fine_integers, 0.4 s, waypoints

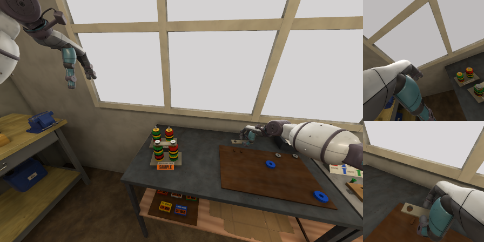R 885 -323 90, -1 37 -93, 100 3 1, 11, tips 24 34 134, 27 77 136, 9 55 80. L 668 461 532, 0 0 -100, -99 -17 0, 119, tips 22 14 152, 30 -130 154, 6 -130 154. Base. Camera 170 9 663, 85 9 -52, 10 -99 0
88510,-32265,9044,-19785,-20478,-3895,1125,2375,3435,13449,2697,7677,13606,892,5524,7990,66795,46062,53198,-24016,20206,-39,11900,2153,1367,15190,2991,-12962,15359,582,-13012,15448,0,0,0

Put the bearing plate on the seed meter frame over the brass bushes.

89099,-21603,12188,-19819,-20592,-3729,0,2578,5135,12648,2977,5981,12705,894,5527,7981,66875,46102,53018,-24026,20216,-23,11900,2153,1367,15190,2992,-12962,15359,582,-13011,15448,-9,2,0
